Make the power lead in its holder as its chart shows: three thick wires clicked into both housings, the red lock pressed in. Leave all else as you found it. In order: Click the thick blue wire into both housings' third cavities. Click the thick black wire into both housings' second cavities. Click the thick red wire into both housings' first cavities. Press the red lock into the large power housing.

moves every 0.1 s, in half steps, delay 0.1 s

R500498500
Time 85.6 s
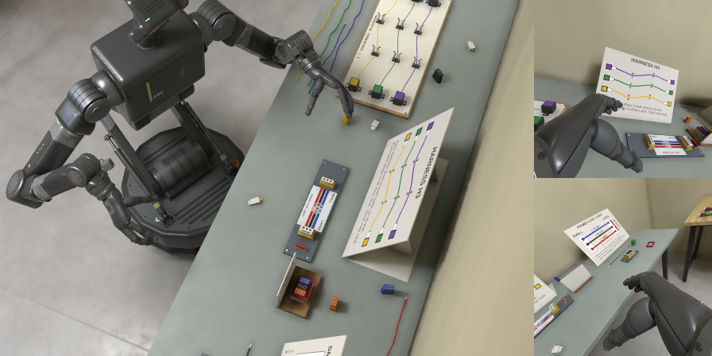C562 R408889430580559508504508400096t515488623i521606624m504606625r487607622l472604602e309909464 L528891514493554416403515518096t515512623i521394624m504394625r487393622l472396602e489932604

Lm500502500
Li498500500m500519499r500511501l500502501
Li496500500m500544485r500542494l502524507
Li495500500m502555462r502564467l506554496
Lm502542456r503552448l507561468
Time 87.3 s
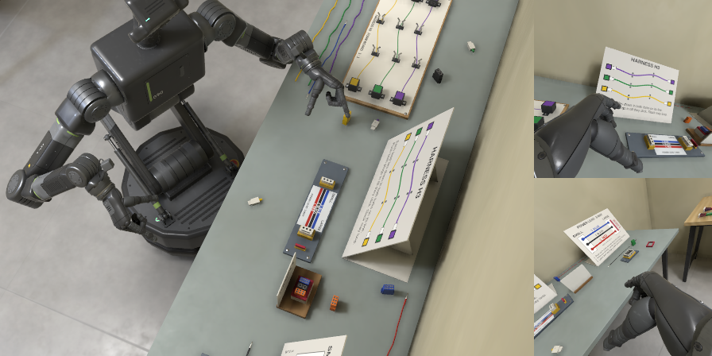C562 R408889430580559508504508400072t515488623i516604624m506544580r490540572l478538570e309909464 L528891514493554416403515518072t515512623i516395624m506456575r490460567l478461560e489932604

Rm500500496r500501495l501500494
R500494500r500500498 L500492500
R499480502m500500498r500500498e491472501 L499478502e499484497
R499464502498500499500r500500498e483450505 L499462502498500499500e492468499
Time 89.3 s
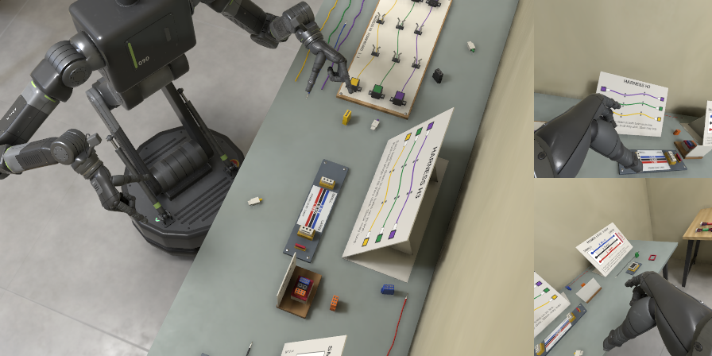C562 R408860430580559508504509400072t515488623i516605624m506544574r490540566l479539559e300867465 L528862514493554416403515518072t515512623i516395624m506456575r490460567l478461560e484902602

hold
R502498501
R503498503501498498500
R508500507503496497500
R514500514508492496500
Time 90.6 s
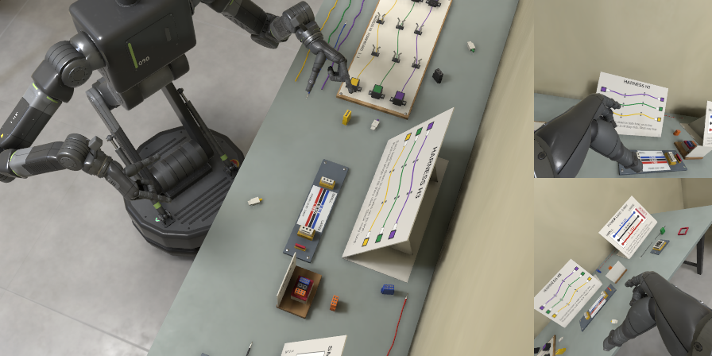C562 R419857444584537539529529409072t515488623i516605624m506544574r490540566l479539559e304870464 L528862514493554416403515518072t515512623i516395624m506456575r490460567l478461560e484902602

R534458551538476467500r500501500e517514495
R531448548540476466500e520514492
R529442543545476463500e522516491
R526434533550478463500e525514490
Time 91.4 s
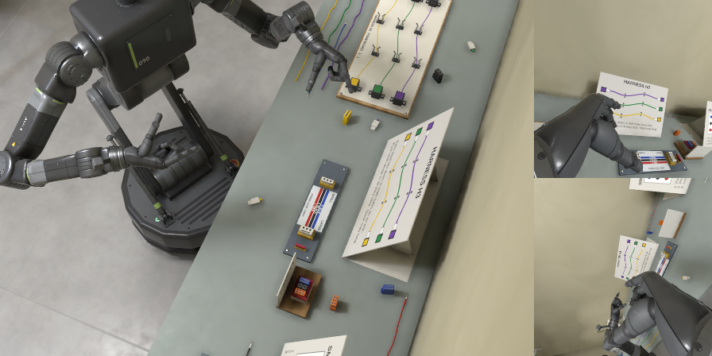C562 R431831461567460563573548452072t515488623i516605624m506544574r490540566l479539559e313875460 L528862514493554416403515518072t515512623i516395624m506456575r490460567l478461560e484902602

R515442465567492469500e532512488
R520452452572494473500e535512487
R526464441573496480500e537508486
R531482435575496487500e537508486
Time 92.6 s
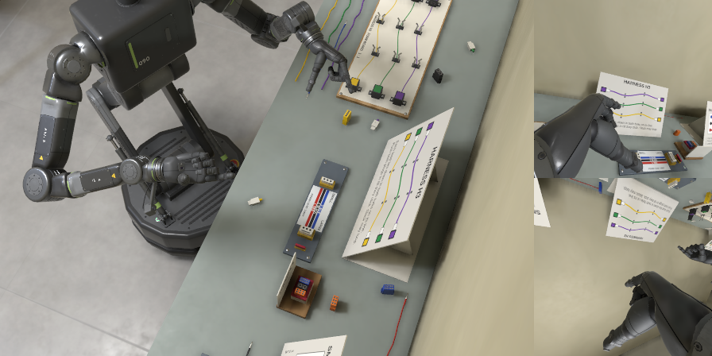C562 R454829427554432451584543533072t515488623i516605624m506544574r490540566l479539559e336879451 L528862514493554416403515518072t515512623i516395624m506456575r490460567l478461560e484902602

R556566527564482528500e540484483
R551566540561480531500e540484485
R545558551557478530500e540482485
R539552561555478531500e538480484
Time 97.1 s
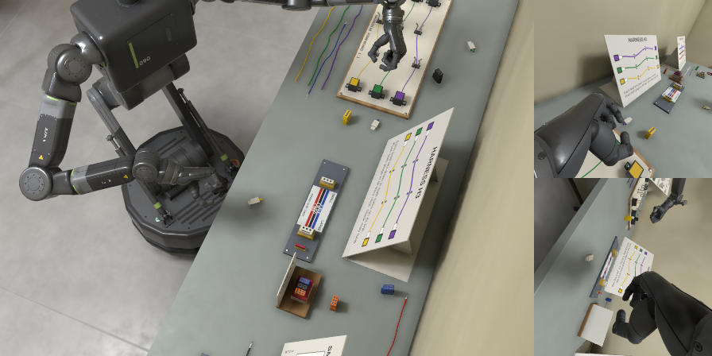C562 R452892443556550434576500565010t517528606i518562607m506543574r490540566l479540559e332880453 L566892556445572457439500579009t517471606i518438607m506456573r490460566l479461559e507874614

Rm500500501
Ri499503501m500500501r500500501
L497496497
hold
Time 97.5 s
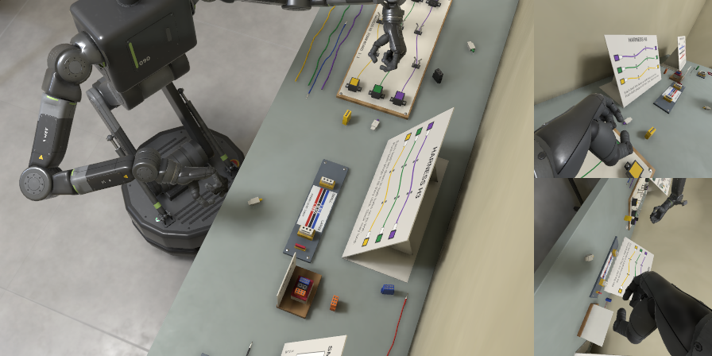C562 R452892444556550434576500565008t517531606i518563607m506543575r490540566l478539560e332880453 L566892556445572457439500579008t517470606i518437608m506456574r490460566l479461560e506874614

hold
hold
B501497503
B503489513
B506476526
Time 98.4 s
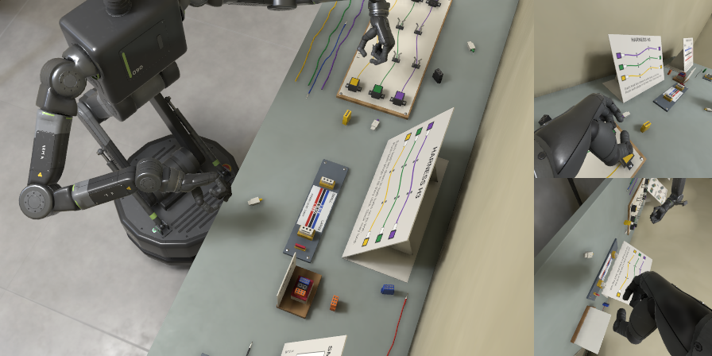C562 R456892439563550441568500573008t517531606i518563608m506543574r490540566l478539560e335879435 L557891562450572451430500572008t517470606i518437608m506456574r490460566l479461560e491874614

B519439568
B519439568
B518443563
B516449557
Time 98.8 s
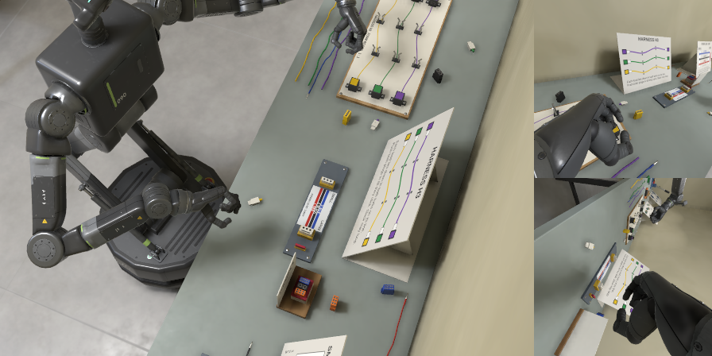C562 R464892429574550455552500585008t517531606i518563608m506543574r490540566l478539560e347880402 L539891571461572442417500556008t517470606i518437608m506456574r490460566l479461560e464874609

B513456550
B509467538
B506478525
L500502506500500500500 B503490511
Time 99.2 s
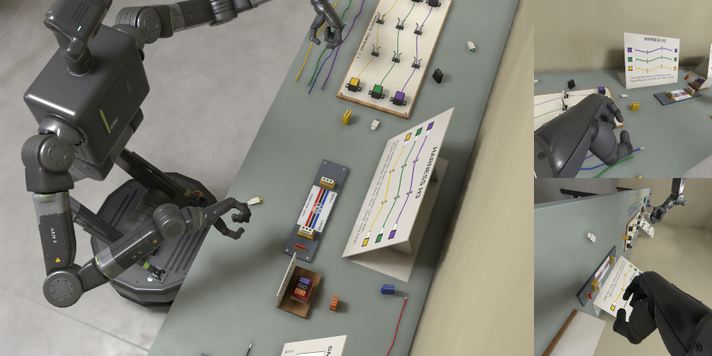C562 R472892424580550466539500592008t517531606i518563608m506543574r490540566l478539560e360880380 L525891575470572437410500543008t517470606i518437608m506456574r490460566l479461560e445874602

hold
hold
L499498502
hold
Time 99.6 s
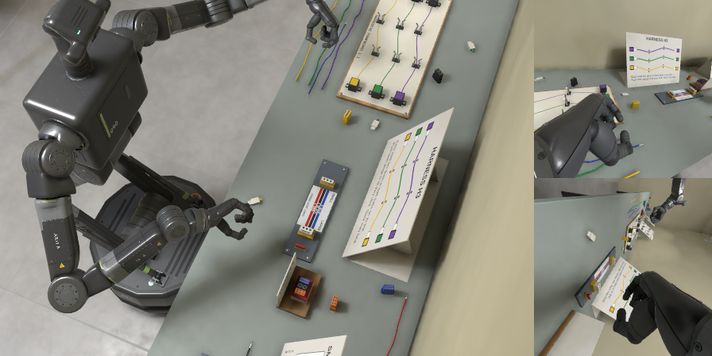C562 R474892424580550468537500593008t517531606i518563608m506543574r490540566l478539560e362880377 L523892576471572437409500541008t517470606i518437608m506456574r490460566l479461560e443874601

hold
hold
hold
hold
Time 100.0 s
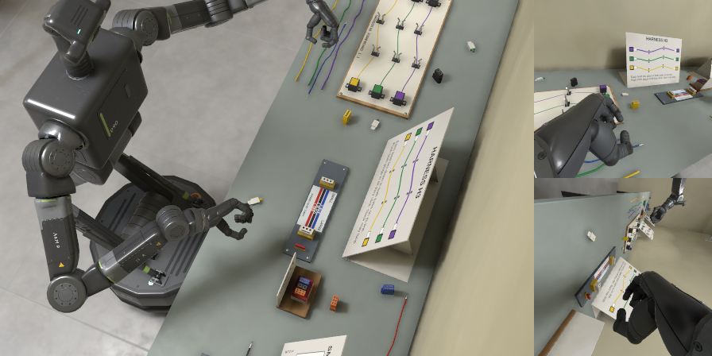C562 R473892424580550467537500593008t517531606i518563608m506543574r490540566l478539560e362880377 L523891576471572437409500541008t517470606i518437608m506456574r490460566l479461560e443874601

hold
hold
L495510490508500496500
L492526480516502491500
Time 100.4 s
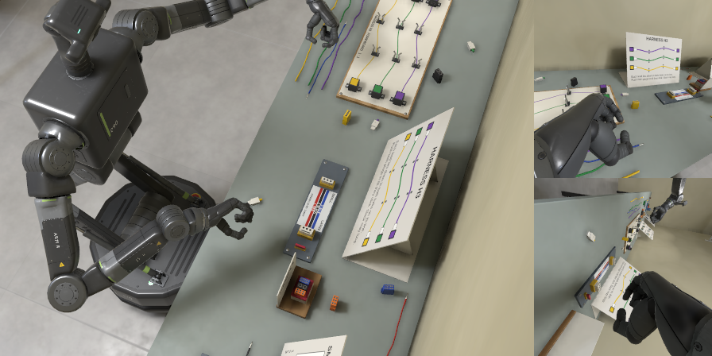C562 R473892424580550467537500593008t517531606i518563608m506543574r490540566l478539560e362880377 L523891576471572437409500541008t517470606i518437608m506456574r490460566l479461560e443874601

L491542471523502489500
L490550469526502488500
L488568468523500489500
L489580472515500493500
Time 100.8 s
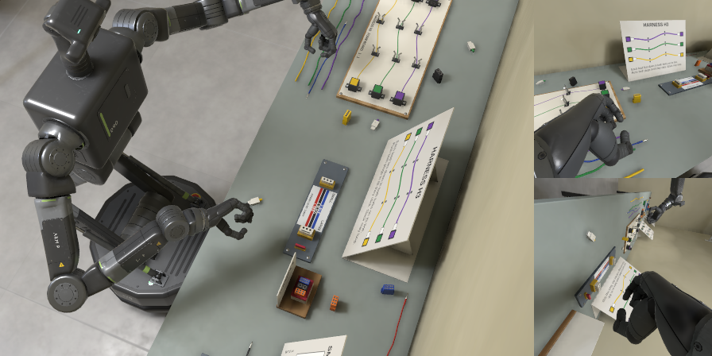C562 R473892424580550467537500593008t517531606i518563608m506543574r490540566l478539560e362880377 L522900572476582448410500543008t517470606i518437608m506456574r490460566l479461560e438879601

L491578479508500496500
L493568485
L493552489
L496536492
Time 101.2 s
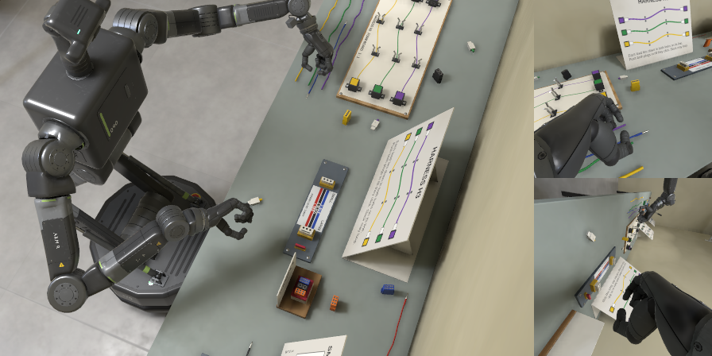C562 R473892424580550467537500593008t517531606i518563608m506543574r490540566l478539560e362880377 L520916568479586455410500543008t517470606i518437608m506456574r490460566l479461560e433886598

L498518495
hold
hold
hold
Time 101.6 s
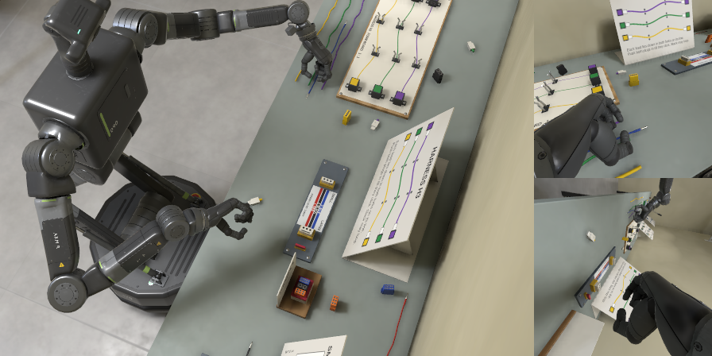C562 R473892424580550467537500593008t517531606i518563608m506543574r490540566l478539560e362880377 L520921567479586455410500543008t517470606i518437608m506456574r490460566l479461560e433887597

hold
L493512489
L489528479
L487534476500498500500
L492528480
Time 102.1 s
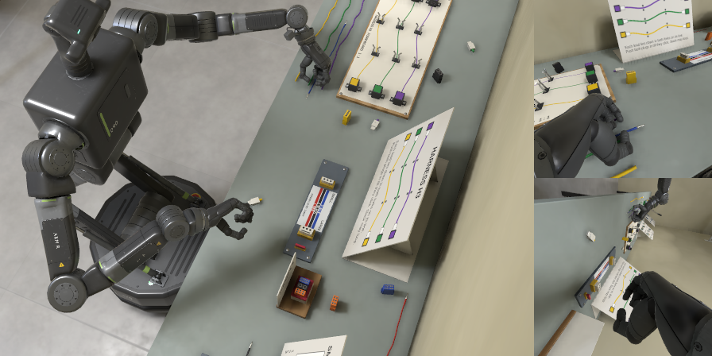C562 R473892424580550467537500593008t517531606i518563608m506543574r490540566l478539560e362880377 L518925564479586455409500542008t517470606i518437608m506456574r490460566l479461560e431889596

L494526487
L496524492
L497514497
hold
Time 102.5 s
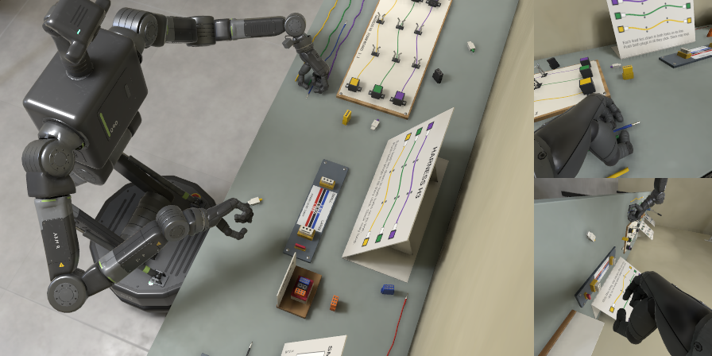C562 R473892424580550467537500593008t517531606i518563608m506543574r490540566l478539560e362880377 L518930562479586454409500542008t518470606i518437608m506456574r490460566l479461560e430892594

L498504499502500501500
hold
Lt500498501i500502501
Lt500496500i500505500
L499502497
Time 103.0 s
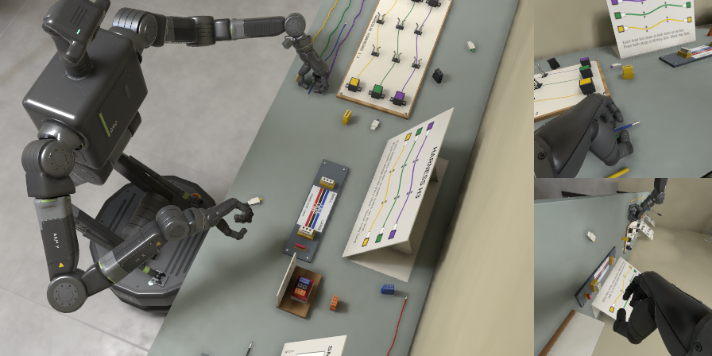C562 R473892424580550467537500593008t517531606i518563608m506543574r490540566l478539560e362880377 L518930562479587455409500542008t518469606i518437608m506456574r490460566l479461560e430892594

Lt499496500i500505500
L498500499i500505500
hold
Lt500498500i501505500
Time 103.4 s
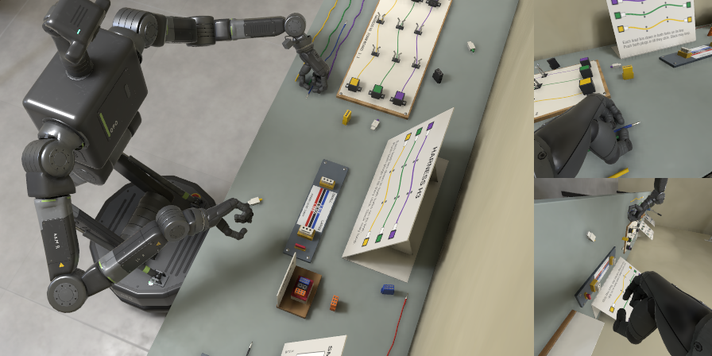C562 R473892424580550467537500593008t517531606i518563608m506543574r490540566l478539560e362880377 L518930562479587455409500542000t518465606i518443608m506456574r490460566l479461560e430892594

Lt500498500i501505500
Lt500498500
Lt499497500
Lt500499498i500503498
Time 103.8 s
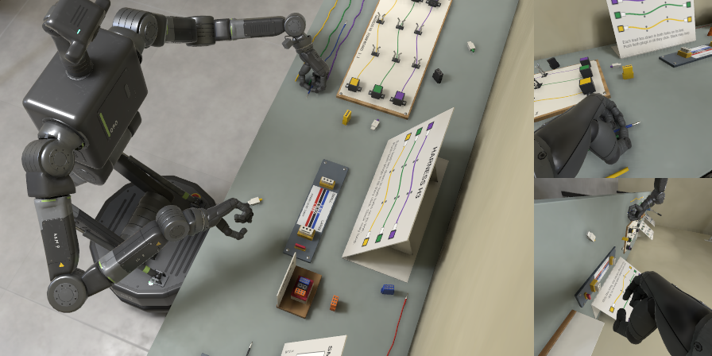C562 R473892424580550467537500593008t517531606i518563608m506543574r490540566l478539560e362880377 L518931562479587455409500542000t518463606i519447608m506456574r490460566l479461560e430892594

Lt501492495i502509494m500500498r500500497l500500498
Lt501485490i503515489m500500497
Lm500500497r500500497l501500497
Lt502482489i504517488m500500497r500500497l501499497
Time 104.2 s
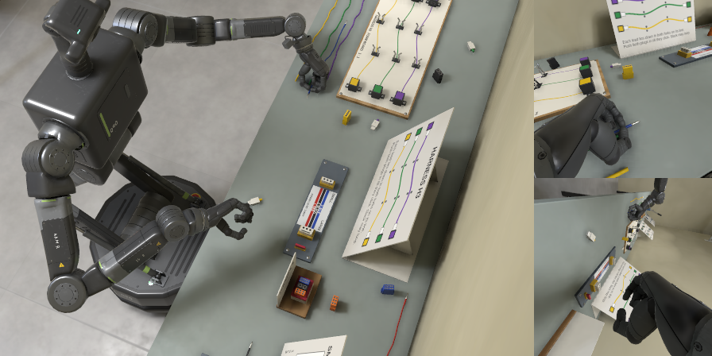C562 R473892424580550467537500593008t517531606i518563608m506543574r490540566l478539560e362880377 L518931562479587455409500542000t518463606i519448607m506456572r490460564l479461558e430892594

Lm500500497r500500497
Lm500500497r500500497l500500498
Lt502481488m500500497r500500497l500500498
hold
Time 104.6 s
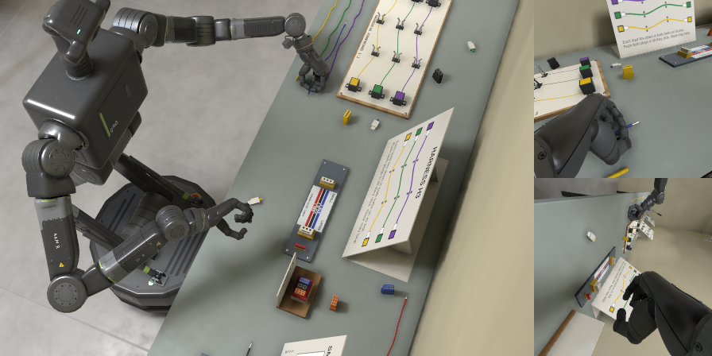C562 R473892424580550467537500593008t517531606i518563608m506543574r490540566l478539560e362880377 L518930562479587455409500542000t518463606i519448608m506456568r490460560l479460555e430892594

Li504517487m500500497r500499497l500499498
hold
L500494500m500500497l500499498
L499470497
L499438497501502498500t502483489i504516488m500499498r499499499
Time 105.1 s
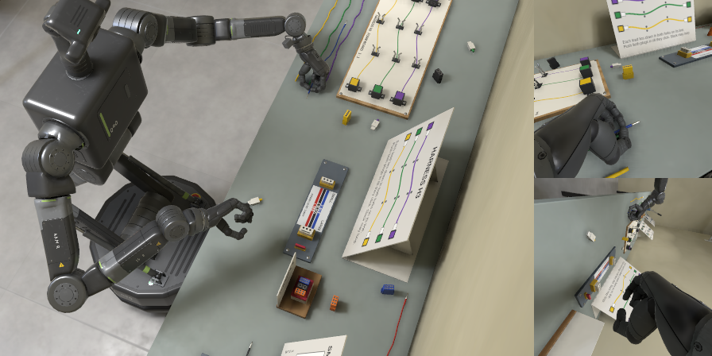C562 R473892424580550467537500593008t517531606i518563608m506543574r490540566l478539560e362880377 L518930562479587455409500542000t518463606i519448608m506456564r490459557l478459552e430892594

L498414495505506493500t501487493i503512492r499499499l500499499
L498402493510510491500t500491495i502509494m500499499
L497398490516516487500r500499499
L496400488521522482500t501489494i503511493r500498499
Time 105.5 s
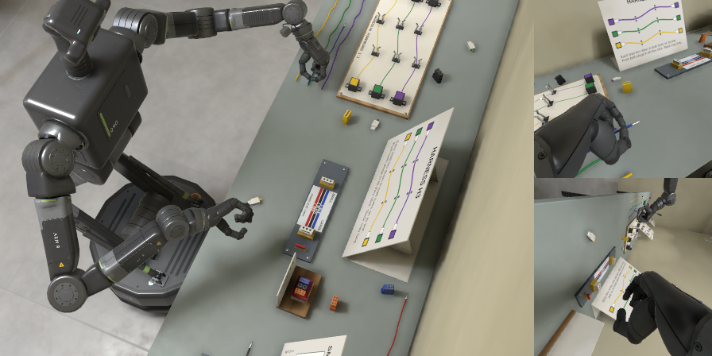C562 R473892424580550467537500593008t517531606i518563608m506543574r490540566l478539560e362880377 L517912561481590460411502546000t518463607i519448608m506455563r490458556l478458551e430887599

L494402487522524480500t501487493i503512492
L494400487523522479500t500491495i502509494
L494400487523522479500
L494402487522524480500
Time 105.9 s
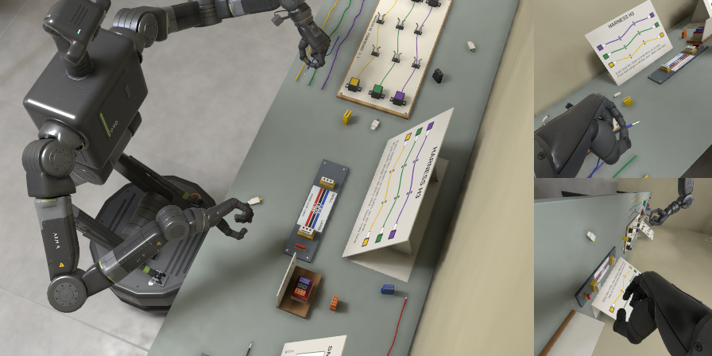C562 R473892424580550467537500593008t517531606i518563608m506543574r490540566l478539560e362880377 L517892560490597479421506561000t518463607i519448608m506455562r490457556l478458551e435879604

L496402488522524480500
L494404487522524480500
L493404485523524479500
L492406482521522478500
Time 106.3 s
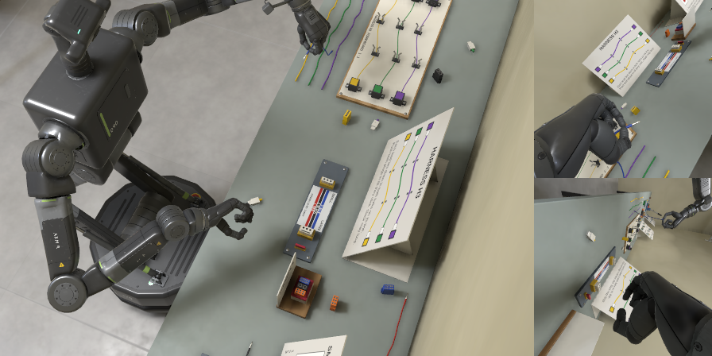C562 R473892424580550467537500593008t517531606i518563608m506543574r490540566l478539560e362880377 L516875558501600494432505573000t518463607i519448608m506455562r490457556l478458551e441868606

L490410471521524478500
L486418458518524479500
L482430440517526477500
L476440421513526475500
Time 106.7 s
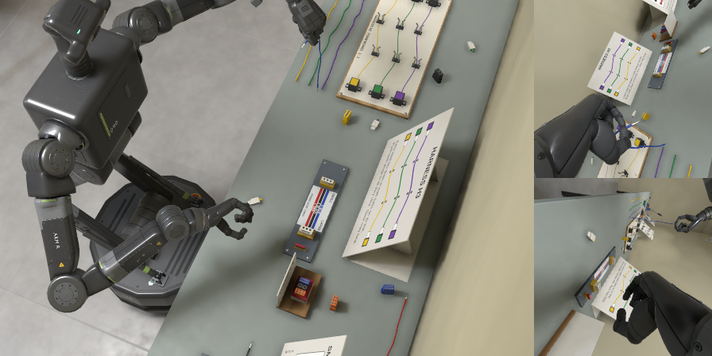C562 R473892424580550467537500593008t517531606i518563608m506543574r490540566l478539560e362880377 L515855552519598508448503585000t518463607i519448608m506455562r490457556l478458551e448858605

L471456406508526477500
L470468397506524479500
L469480395505522481500
L467484392502522482500
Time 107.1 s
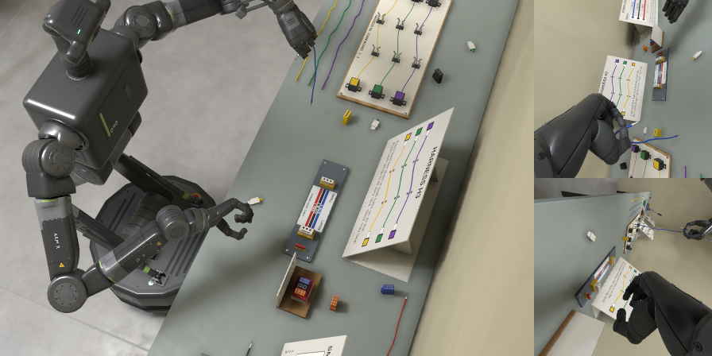C562 R473892424580550467537500593008t517531606i518563608m506543574r490540566l478539560e362880377 L510846532537592510465504593000t518463607i519448608m506455562r490457556l478458551e456857597

L469486395502522482500
L469486395502520482500e538510431
L469486393501520481500
L467486392501522481500
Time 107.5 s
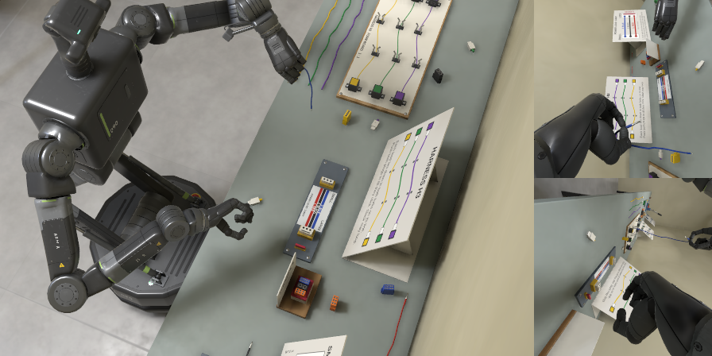C562 R473892424580550467537500593008t517531606i518563608m506543574r490540566l478539560e362880377 L504843510550587506480505598000t518463607i519448608m506455562r490457556l478458551e465858584

L469486395502522482500
L469486395502522482500
L470488397502522482500
L468488396502522482500
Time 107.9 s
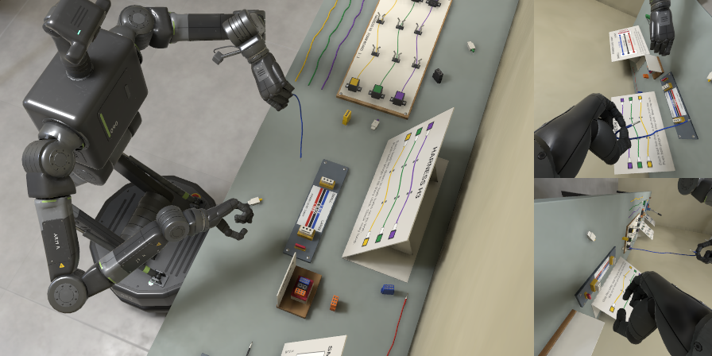C562 R473892424580550467537500593008t517531606i518563608m506543574r490540566l478539560e362880377 L498841487561579498496505600000t518463607i519448608m506455562r490457556l478458551e471857568

L468486396502522482500
L468486396501522479500t501488494i503511493
L471486404501520481500t501489494i502510493
L474488416502518484500t501488493i503512492
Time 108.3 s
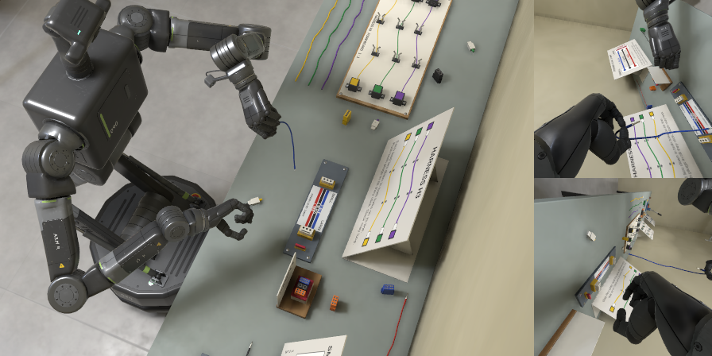C562 R473892424580550467537500593008t517531606i518563608m506543574r490540566l478539560e362880377 L492838465571570490512502599000t518463607i519448608m506455562r490457556l478458551e475854551

L481490435500514487500t501486491i503513490
L486494457501510492500t501487492i503513491
L492496480500506496500t500490495i502509494
L495496496
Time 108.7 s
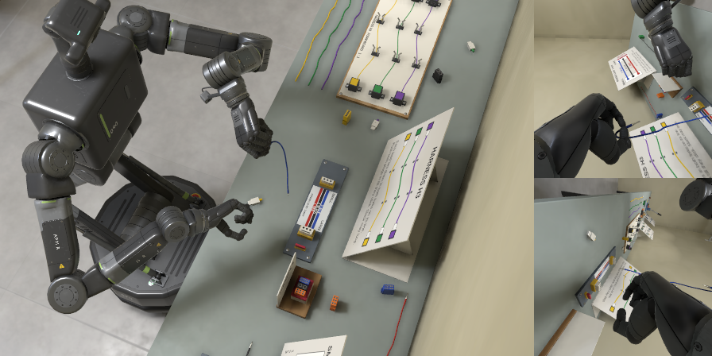C562 R473892423580550468537500593008t517531606i518563608m506543574r490540566l478539560e362880377 L489836452575565484521499598000t518463607i519448608m506455562r490457556l478458551e475852540

L499498504
hold
hold
hold
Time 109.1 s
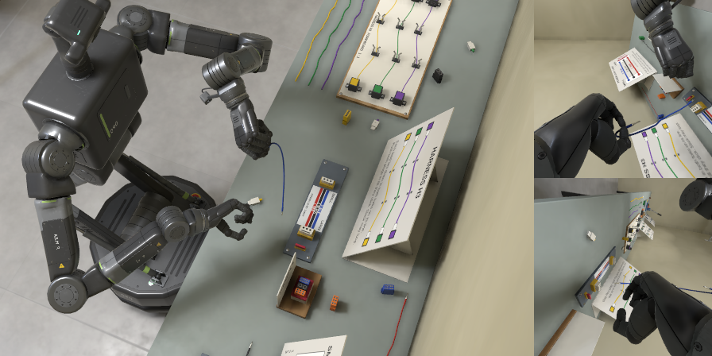C562 R473892424580550468537500593008t517531606i518563608m506543574r490540566l478539560e362880377 L488836452575564483522500598000t518463607i519448609m506455562r490457556l478458551e475852540

L498498506
hold
L498498506
hold
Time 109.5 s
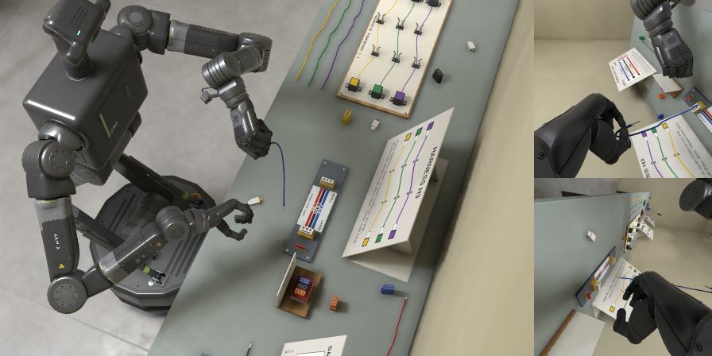C562 R473892424580550468537500593008t517531606i518563608m506543574r490540566l478539560e362880377 L488836452575564483522500598000t518463607i519448609m506455562r490457556l478458551e475852540

L499498504
hold
hold
hold
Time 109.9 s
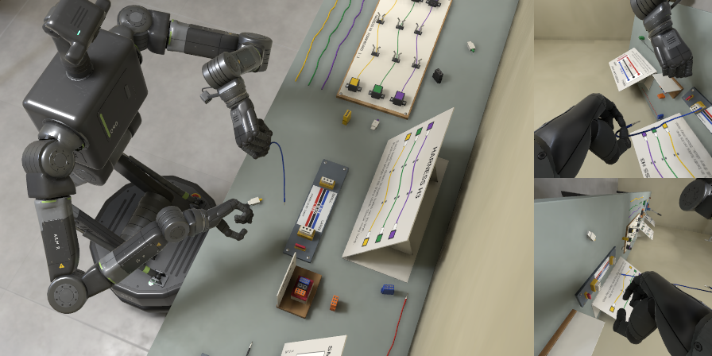C562 R473892423580550468537500593008t517531606i518563608m506543574r490540566l478539560e362880377 L488836452575564483522500598000t518463607i519448609m506455562r490457556l478458551e475852540

hold
R495502526499500497500t500498500i500502500
R490508550498500495500
R485512569498500493500t500498500
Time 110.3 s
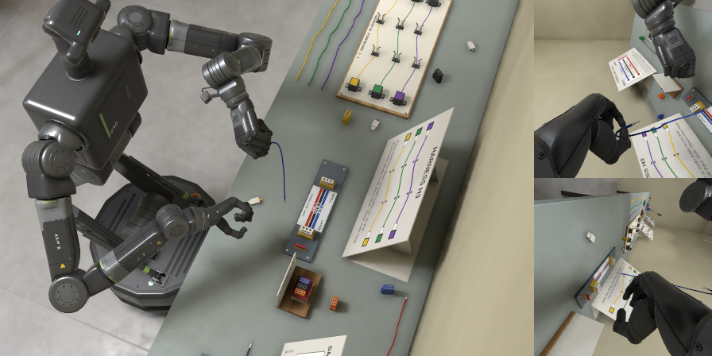C562 R473892425580550467537500593008t517530606i518564608m506543574r490540566l478539560e363881378 L488836452575564483522500598000t518463607i519448609m506455562r490457556l478458551e475852540

R486510574496502492500
R495508577
R506506575498500495500
R519504569
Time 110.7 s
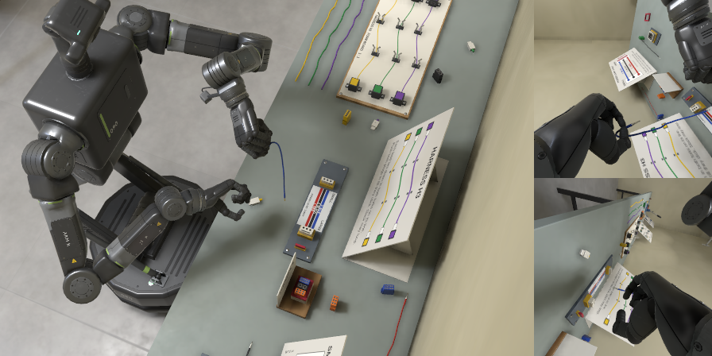C562 R472895441582545466538500592011t517528606i518565608m506543574r490540566l478539560e365892388 L488836452575564483522500598000t518463607i519448609m506455562r490457556l478458551e475852540

R527502559
R528498546
R520498533
R508498518
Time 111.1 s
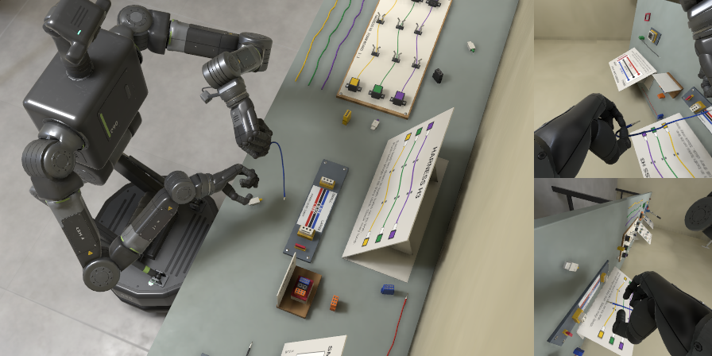C562 R477895453583544466538500593011t517528606i518565608m506543574r490540566l478539560e374898398 L489836452575564483522500598000t518463607i519448609m506455562r490457556l478458551e475852540

hold
hold
hold
hold
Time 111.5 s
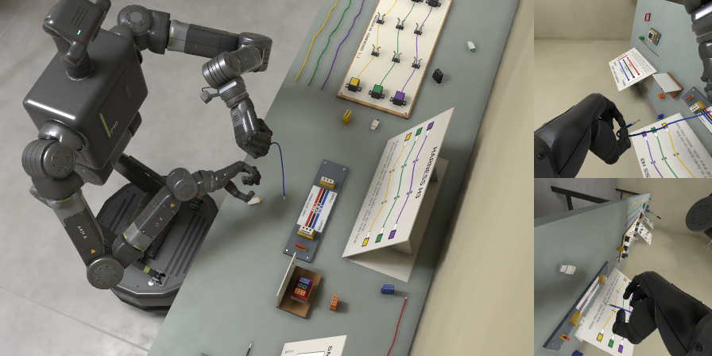C562 R478895454583544466538500593011t517528606i518565608m506543574r490540566l478539560e376899400 L488836452575564483522500598000t518463607i519448609m506455562r490457556l478458551e475852540

hold
hold
hold
hold
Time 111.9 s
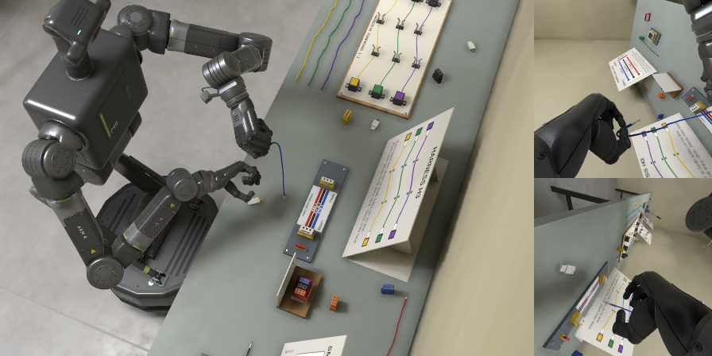C562 R478895454583544466538500593011t517528606i518565608m506543574r490540566l478539560e376899400 L489836452575564483522500598000t518463607i519448609m506455562r490457556l478458551e475852540

hold
R502498501
R522500504
R542502507501502498500
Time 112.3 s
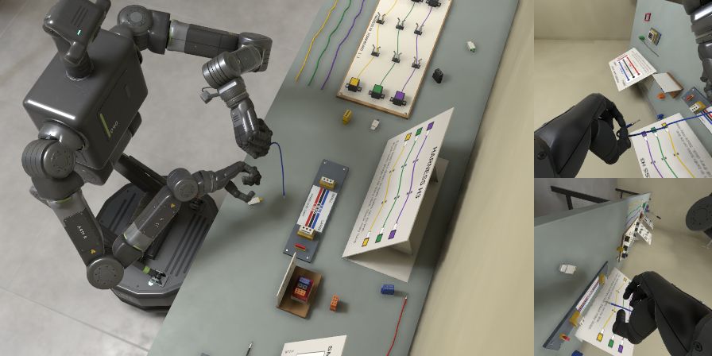C562 R478895454583544466538500593011t517528606i518565608m506543574r490540566l478539560e376899400 L488836452575564483522500598000t518463607i519448609m506455562r490457556l478458551e475852540

R554504509
R557502508
R551500502
R543498493
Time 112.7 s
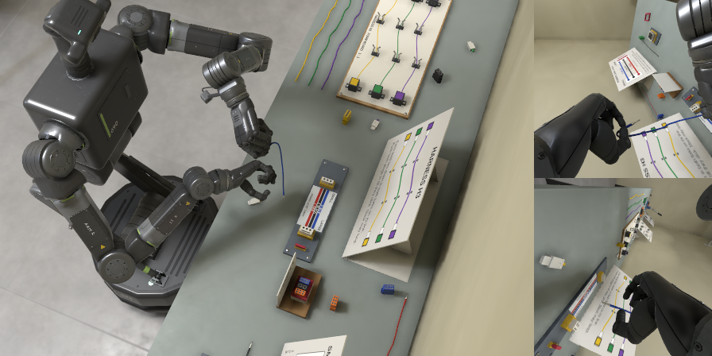C562 R490896455583544465539500592011t517528606i518565608m506543574r490540566l478539560e383898403 L489836452575564483522500598000t518463607i519448609m506455562r490457556l478458551e475852540

R534498489
R528498489
R515498493
R505498498
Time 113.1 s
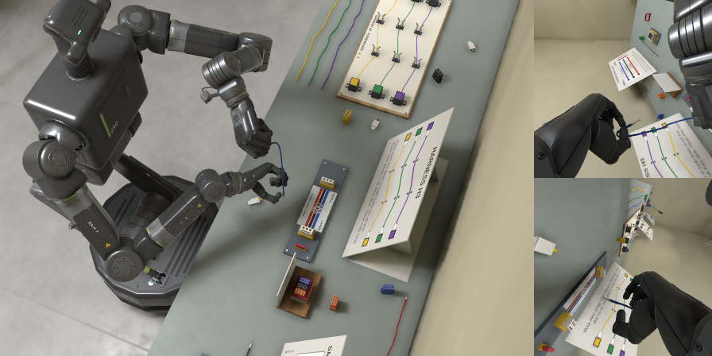C562 R497897453583544465539500592011t517528606i518565608m506543574r490540566l478539560e389895404 L489836452575564483522500598000t518463607i519448609m506455562r490457556l478458551e475852540

hold
hold
hold
hold
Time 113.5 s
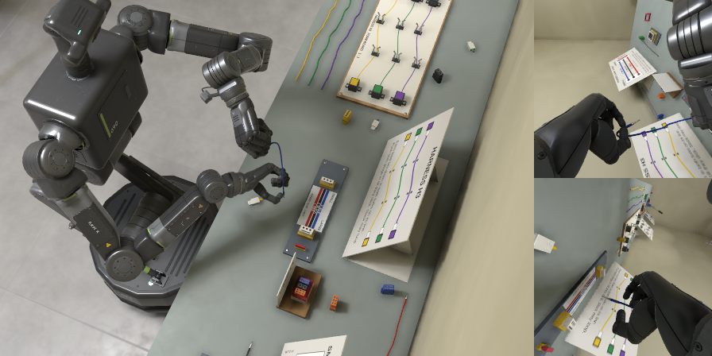C562 R498896453583544465539500592011t517528606i518565608m506543574r490540566l478539560e389895404 L488836452575564483522500598000t518463607i519448609m506455562r490457556l478458551e475852540

R497498501
R497498503
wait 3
Rt500505500i500495500
hold
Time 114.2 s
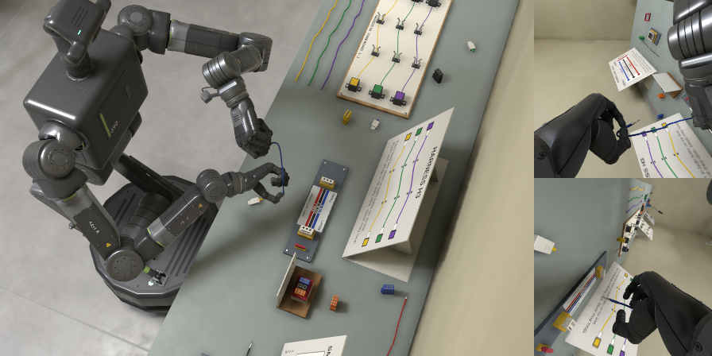C562 R497896453583544465539500592011t517528606i518565608m506543574r490540566l478539560e389895404 L489836452575564483522500598000t518463607i519448609m506455562r490457556l478458551e475852540

Ri500495500
Rt500502500i500495500
Ri501495500
Rt500502500i501495500
